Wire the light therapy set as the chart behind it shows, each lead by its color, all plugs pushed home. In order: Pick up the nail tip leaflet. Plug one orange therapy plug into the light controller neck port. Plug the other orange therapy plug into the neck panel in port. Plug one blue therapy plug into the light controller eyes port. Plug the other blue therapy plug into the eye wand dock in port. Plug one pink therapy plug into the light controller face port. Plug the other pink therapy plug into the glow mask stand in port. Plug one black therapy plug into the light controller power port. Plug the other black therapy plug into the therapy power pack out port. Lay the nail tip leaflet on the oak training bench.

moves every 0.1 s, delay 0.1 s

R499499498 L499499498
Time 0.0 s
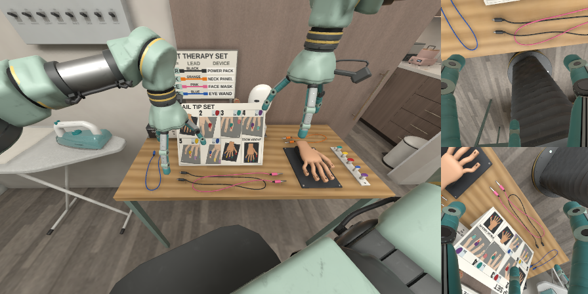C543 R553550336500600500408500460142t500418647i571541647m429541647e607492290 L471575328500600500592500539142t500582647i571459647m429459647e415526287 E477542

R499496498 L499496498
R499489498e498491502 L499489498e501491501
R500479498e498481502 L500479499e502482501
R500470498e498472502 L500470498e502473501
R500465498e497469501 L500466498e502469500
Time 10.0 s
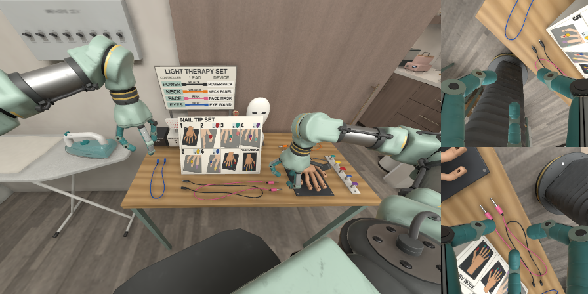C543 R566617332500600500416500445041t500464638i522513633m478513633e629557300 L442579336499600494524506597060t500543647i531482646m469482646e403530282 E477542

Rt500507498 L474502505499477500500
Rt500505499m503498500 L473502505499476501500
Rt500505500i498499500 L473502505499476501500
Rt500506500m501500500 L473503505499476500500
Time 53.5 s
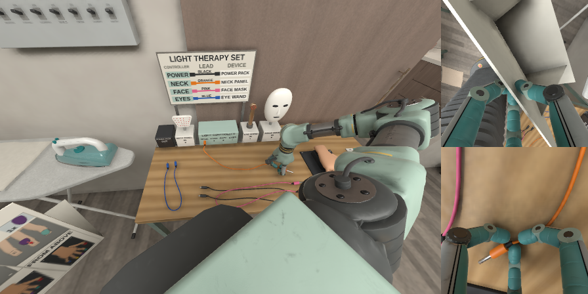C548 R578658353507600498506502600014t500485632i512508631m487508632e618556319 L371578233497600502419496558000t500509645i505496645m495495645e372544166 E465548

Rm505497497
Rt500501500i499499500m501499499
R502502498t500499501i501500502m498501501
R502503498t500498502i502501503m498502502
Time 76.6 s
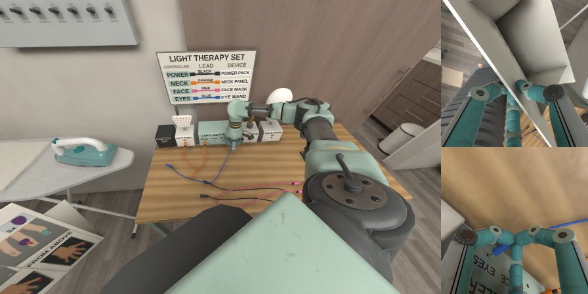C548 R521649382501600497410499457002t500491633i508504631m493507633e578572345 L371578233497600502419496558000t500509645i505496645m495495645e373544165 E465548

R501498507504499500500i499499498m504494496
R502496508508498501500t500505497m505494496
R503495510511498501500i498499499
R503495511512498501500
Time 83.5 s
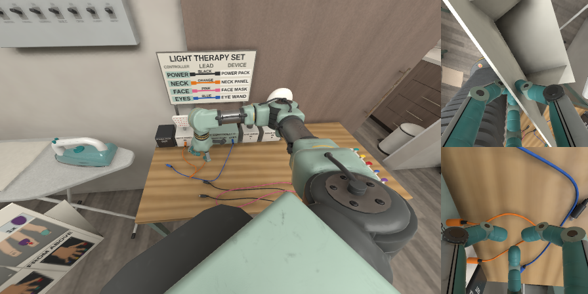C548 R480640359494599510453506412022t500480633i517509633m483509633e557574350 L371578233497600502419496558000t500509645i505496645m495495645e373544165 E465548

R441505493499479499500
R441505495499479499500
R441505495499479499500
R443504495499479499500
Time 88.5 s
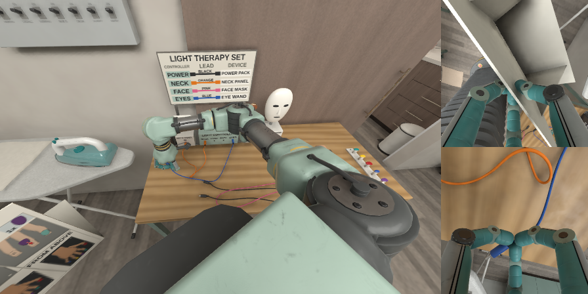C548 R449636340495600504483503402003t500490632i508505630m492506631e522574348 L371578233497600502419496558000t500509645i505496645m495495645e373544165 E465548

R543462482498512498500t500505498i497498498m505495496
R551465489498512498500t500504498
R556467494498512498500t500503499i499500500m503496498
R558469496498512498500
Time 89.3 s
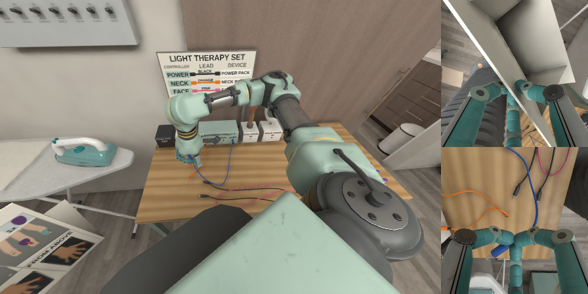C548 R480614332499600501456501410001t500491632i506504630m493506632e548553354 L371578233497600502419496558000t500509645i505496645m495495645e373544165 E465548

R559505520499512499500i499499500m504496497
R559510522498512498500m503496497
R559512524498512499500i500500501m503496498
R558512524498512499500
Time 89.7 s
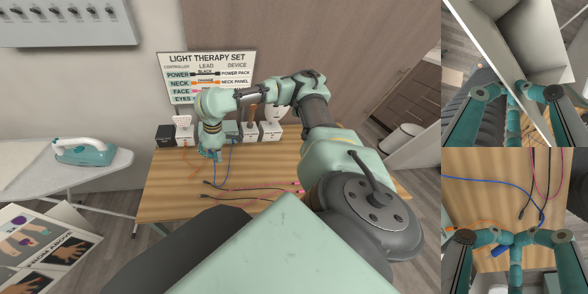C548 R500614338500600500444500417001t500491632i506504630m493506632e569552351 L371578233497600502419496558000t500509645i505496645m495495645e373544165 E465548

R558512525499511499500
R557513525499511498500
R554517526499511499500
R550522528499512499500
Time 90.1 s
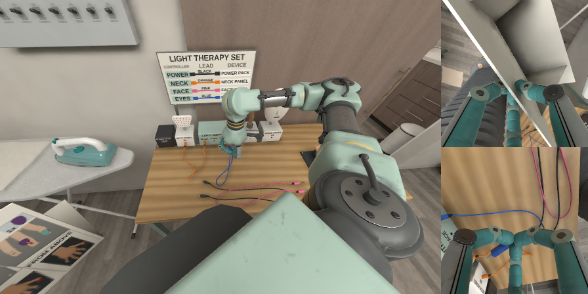C548 R519619346501600498433499426001t500491633i507504631m493506633e589555343 L371578233497600502419496558000t500509645i505496645m495495645e373544165 E465548

R545529530499512499500
R541534532499512499500
R539537533499512499500
R537537533499512500500t500504498i499499499m504496497
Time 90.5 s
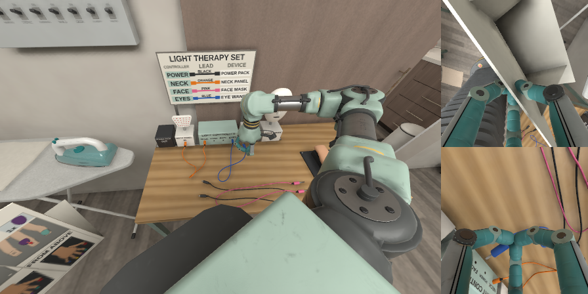C548 R535628356501600496423498436001t500491633i507504631m493506633e600557336 L371578233497600502419496558000t500509645i505496645m495495645e372544166 E465548

R533535533499511500500i498499498
R527533532500510500500
R517529531500508500500
R508525530500507500500
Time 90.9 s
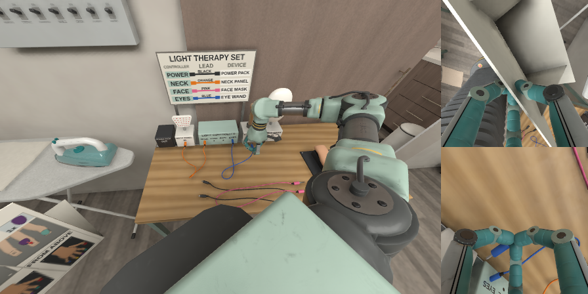C548 R546641368501600494415497447001t500491633i506504631m493507633e602560334 L371578233497600502419496558000t500509645i505496645m495495645e372544165 E465548

R502519526500505500500m504495496
R499513522
R499507515
R499503509t500503498i499500500m503496497
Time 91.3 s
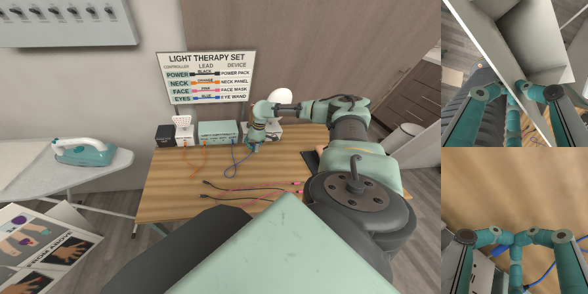C548 R548649377500600493412497453001t500491633i506504631m493506633e597564337 L371578233497600502419496558000t500509645i505496645m495495645e372544165 E465548

hold
hold
R501499500
hold
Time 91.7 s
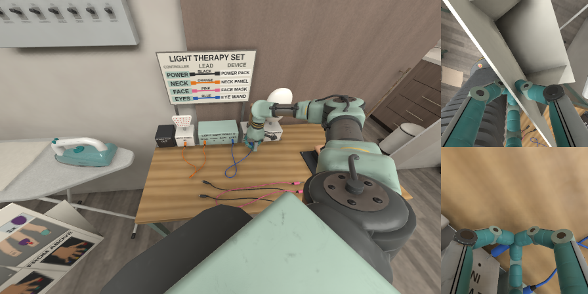C548 R548650380500600493412497453001t500491633i507504631m493507633e595565338 L371578233497600502419496558000t500509645i505496645m495495645e372544165 E465548

hold
R501496501500501500500
R501494502
R501492503
R501492504500501500500
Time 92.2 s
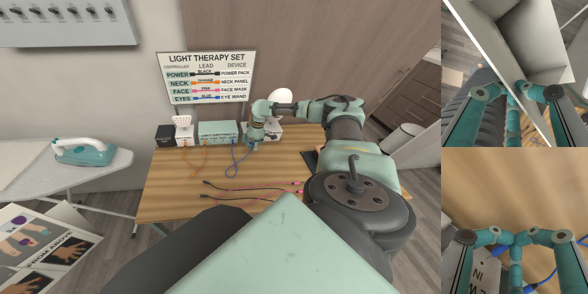C548 R548649381500600493411497454001t500491633i507504631m493507633e595565338 L371578233497600502419496558000t500509645i505496645m495495645e372544165 E465548

R501495504
R499498505
R498501504
R497503504
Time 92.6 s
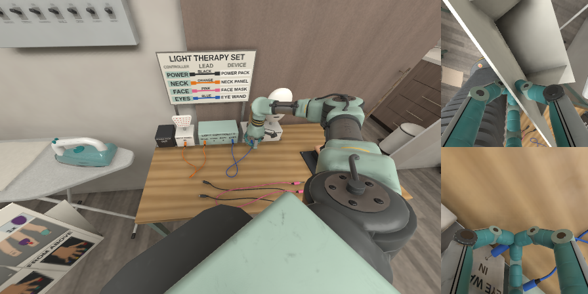C548 R548648382500600493411497454001t500491633i506504631m493507633e594564339 L371578233497600502419496558000t500509645i505496645m495495645e372544165 E465548

R497504504
R497504504
R499501505502500500500
R500497505505500500500
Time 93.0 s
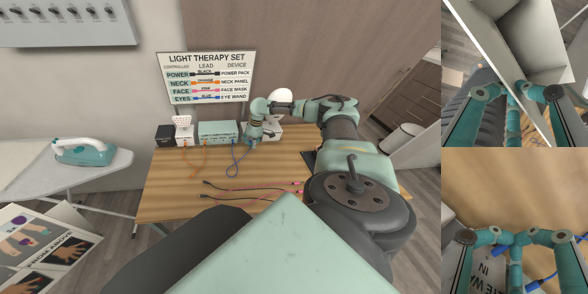C548 R547650384500600493411497454001t500491633i506504631m493507633e592566340 L371578233497600502419496558000t500509645i505496645m495495645e372544165 E465548

R502495506509499500500i499499499
R503494507513499501500t500504498m504495497
R503496508515499502500i497498498m504494496
R501497508515499502500i497498498
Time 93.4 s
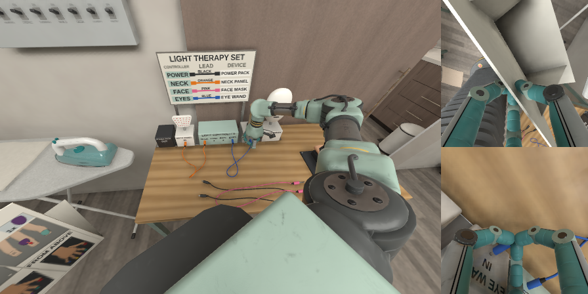C548 R547649386500600503412502453002t500491633i507504631m494507633e594565339 L371578233497600502419496558000t500509645i505496645m495495645e372544166 E465548

R501497508512499501500t500504497
R500497509509499501500
R501497511506500501500
R501497511
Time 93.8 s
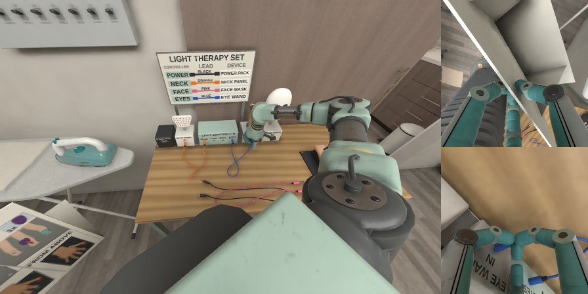C548 R547649388499599515412507453002t500492633i508505631m494508633e598565337 L370578233497600503419496558000t500509645i505496645m495495645e372544167 E465548

R501497511
R500496511
R500498508
hold
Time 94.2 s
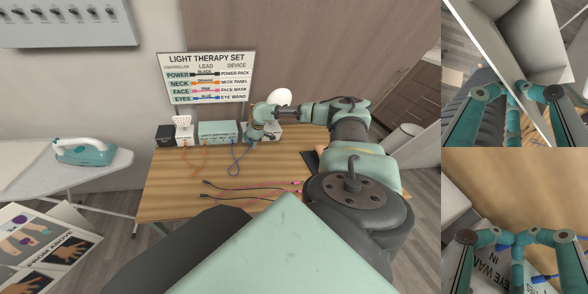C548 R547649389499599517412507453002t500492633i508505631m495508633e598565337 L370578234497600502419496558000t500509645i505496645m495495645e372544167 E465548

hold
R501498503
R501498498m504495497
R501498497t500500498i499499500m500496498
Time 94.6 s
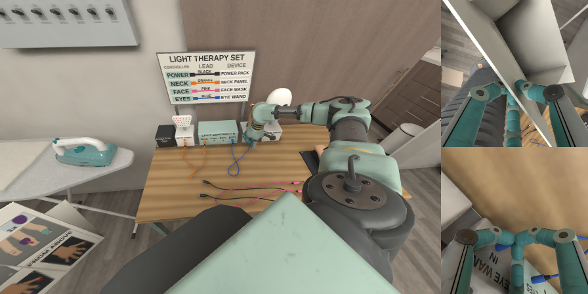C548 R547649389499599517412507453002t500492633i508505631m495508633e598565337 L370578234497600502419496558000t500509645i505496645m495495645e372544167 E465548

R501498496t500494499i504502501m494500499
Rt500490500i508505502m490502500
R502498496t500491500i509506502m490502500
Ri509505503m492502500
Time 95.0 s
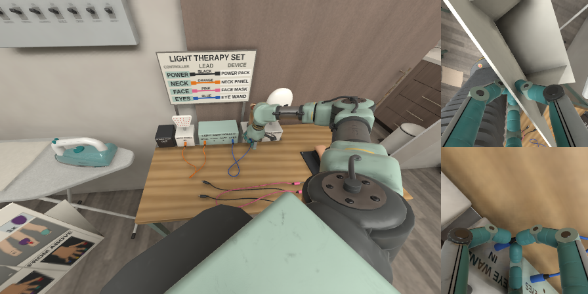C548 R547648387499598518412507453013t500484633i512506631m488508632e599564335 L371578233497600502419496558000t500509645i505496645m495495645e372544165 E465548

R501499496i505503502m496501500
R501499498i501501500m499500500
Ri499500500
hold
Ri499499500
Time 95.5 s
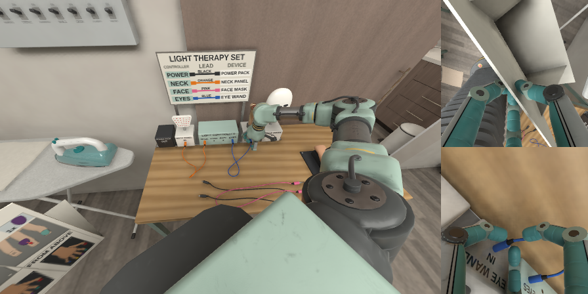C548 R547648387499598518412507453023t500480633i517510633m483510632e600564335 L371578233497600502419496558000t500509645i505496645m495495645e372544165 E465548

hold
R501498499
R501495498
R501490496
R501482492500501500500
R502476486500503500500
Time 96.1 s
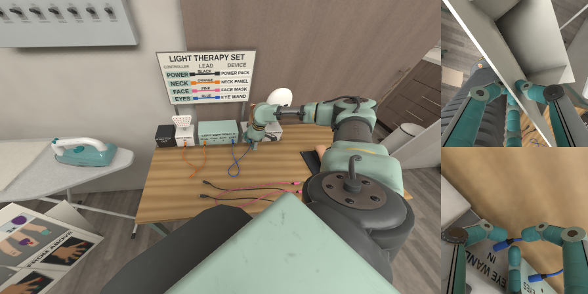C548 R548647386498598518412507453022t500480633i517509633m483509632e600563335 L371578233497600502419496558000t500509645i505496645m495495645e372544165 E465548

R503473476499508500500
R506474468499513500500
R512481464498517500500
R519489464498520500500
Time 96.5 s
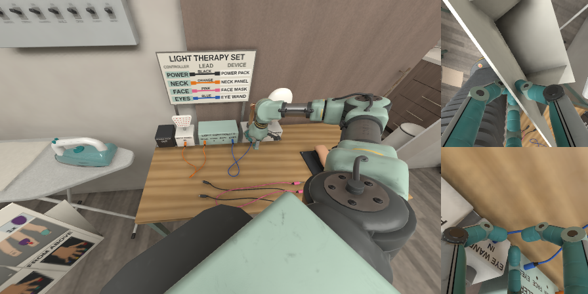C548 R548639380500598517409507460022t500480633i517509633m483509632e605560332 L371578233497600502419496558000t500509645i505496645m495495645e372544165 E465548

R525497466498522500500
R528502468498524500500
R530504469498524501500
R530505470498524501500
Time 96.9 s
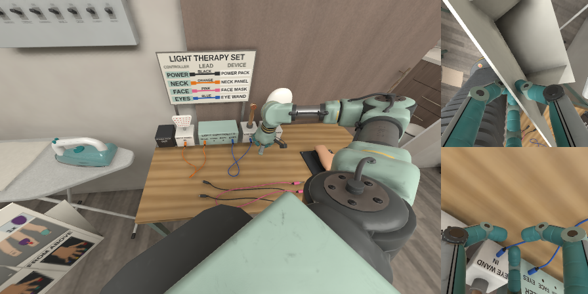C548 R556637368504599515402506484022t500480633i517509633m483509632e612557326 L371578233497600502419496558000t500509645i505496645m495495645e372544166 E465548

R530505470498524501500
R530505470498524501500
R530504470498524501500
R530504470498523501500
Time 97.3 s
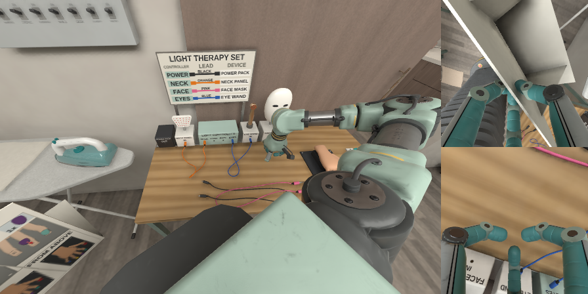C548 R566639358507599511401505512022t500480633i517509633m483509632e618553318 L371578233497600502419496558000t500509645i505496645m495495645e372544166 E465548

R529504471498523501500e516491478
R528504471498523501500e516493477
R527504473499524501500e515492476
R527504473499524501500
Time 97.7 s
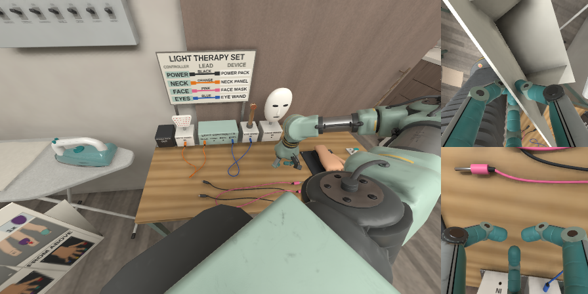C548 R576641348508599507408505539022t500480633i517509633m483509632e624549310 L371578233497600502419496558000t500509645i505496645m495495645e372544166 E465548

R528504472499524502500
R528504472499523502500
R528504473499523502500
R526504474499522501500
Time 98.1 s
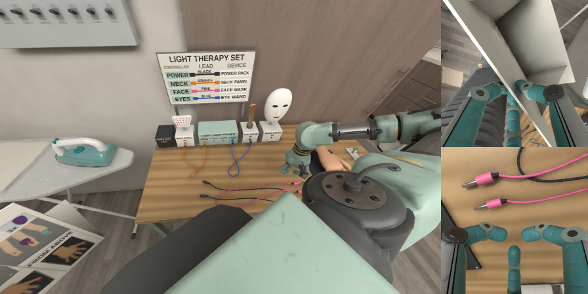C548 R585643339508600504422503563022t500480633i517509633m483509632e628546301 L370579233497600502419496558000t500509645i505496645m495495645e372544166 E465548

R521503479499518501500
R515501485500512501500
R508500492500507501500
hold
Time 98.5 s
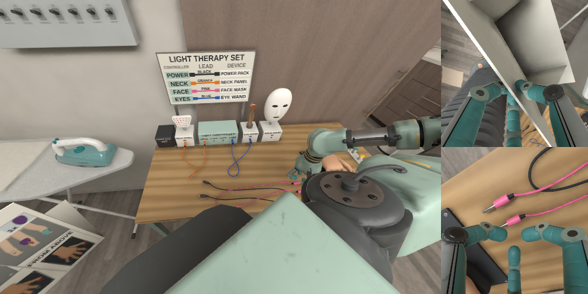C548 R592644331507600501438503579022t500480633i517509633m483509632e631542295 L370579233497600502419496558000t500509645i505496645m495495645e372544166 E465548

hold
hold
R498503499500501500500t500504500i497498500m503498500
R494509499500503500500t500502499i497499499m502499499
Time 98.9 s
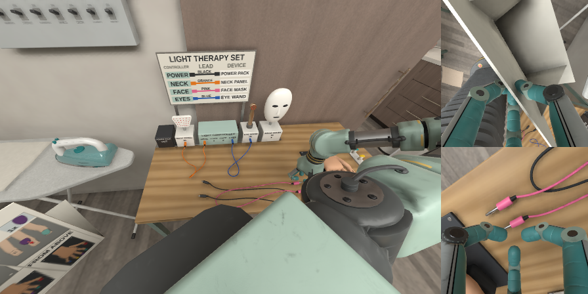C548 R593644331507600501441503580022t500480633i517509633m483509632e631542294 L370579233497600502419496558000t500509645i505496645m495495645e372544166 E465548

R488517499500506500500t500503500i497499500m502499500
R484522499500508499500t500501499i498499499m502499499e492518523
R485525499501508499500t500503498i496497497m504498497e490518525
R488524499501506500500t500500499i499499500m501500500e490516522
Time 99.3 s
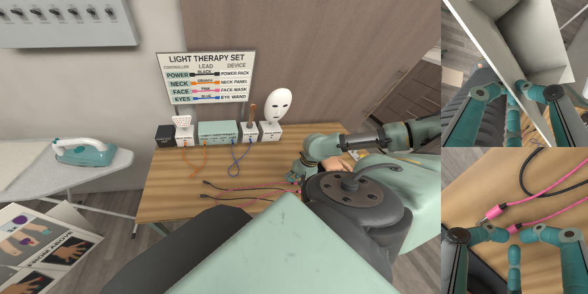C548 R589650330507600500446503584016t500484632i513508632m486508632e629545299 L370578233497600502419496558000t500509645i505496645m495495645e372544166 E465548

R493520499501504500500t500502499i497498499m502499499
R497517498t500499501i501500501m499501501
R500511499t500502500i498499499m502499499
R501507499t500499502i503502502m499500502
